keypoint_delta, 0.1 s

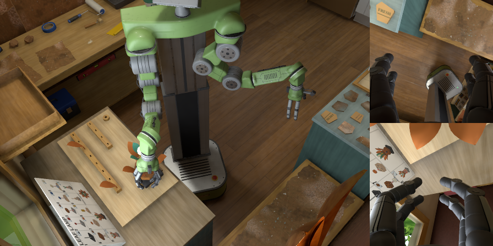R -250 1291 646, -16 93 -34, 95 24 22, 30, tips 19 -23 147, 18 23 147, -18 23 147, -18 -23 147. L 504 1331 1083, 20 98 -5, -48 5 -88, 126, tips 18 74 147, 18 -74 147, -18 -74 147, -18 74 147. Base. Camera 1540, -5 80 60, 100 6 0

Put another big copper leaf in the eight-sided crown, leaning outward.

R423505494535513500545498508t500500500i500500500m500500500r500500500 L500500500 B500500500
